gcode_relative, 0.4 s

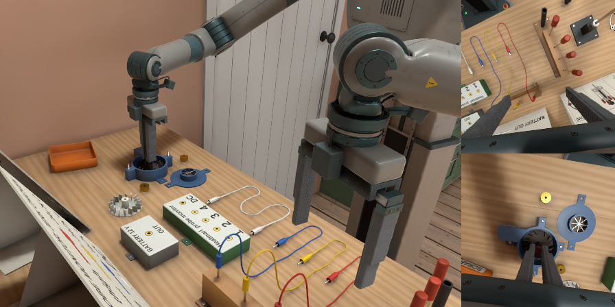R 647 -245 856, 0 0 -100, -27 96 0, 15. L 579 428 1036, 0 0 -100, 0 100 0, 128. Base. Camera 915 746 1396, -42 -78 -46, -89 45 5

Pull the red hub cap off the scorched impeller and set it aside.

T1 G91 G1 X3.2 Y72.5 Z10.7 A0.0 B0.0 C0.0 S0.3
T2 G91 G1 X0.0 Y-0.5 Z0.2
